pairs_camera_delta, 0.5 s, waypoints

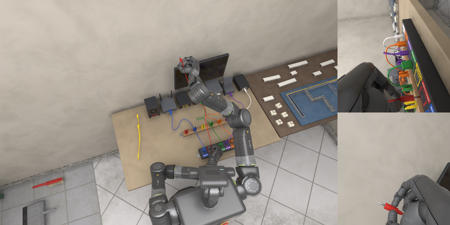R 59 -253 1099, -72 -47 50, 67 -67 33, 0, tips 18 35 106, 19 55 108, 7 45 64, -10 42 57, -22 41 52. L 277 222 1437, -28 -48 84, -87 49 -1, 0, tips 14 -35 124, 17 -51 126, 7 -45 64, -10 -43 57, -22 -41 52. Base. Camera 1461, -4 -48 -88

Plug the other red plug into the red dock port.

R: position x=-1 y=+0 z=+0 grip=-1 thumb thumb_x=+1 thumb_y=+4 thumb_z=-2 index index_x=+1 index_y=-4 index_z=-2 middle middle_x=+0 middle_y=+0 middle_z=+0 ring ring_x=+0 ring_y=+0 ring_z=+0 little little_x=+0 little_y=+0 little_z=+0 | L: position x=+0 y=+5 z=+9 rotation rx=+0.8 ry=+0.1 rz=-0.1 grip=+1 thumb thumb_x=+3 thumb_y=-9 thumb_z=-3 index index_x=+1 index_y=+9 index_z=-3 middle middle_x=+0 middle_y=+0 middle_z=-1 ring ring_x=+0 ring_y=+0 ring_z=+0 little little_x=+0 little_y=+0 little_z=+0 | base forward=+0 left=+0 turn_left=+0.0
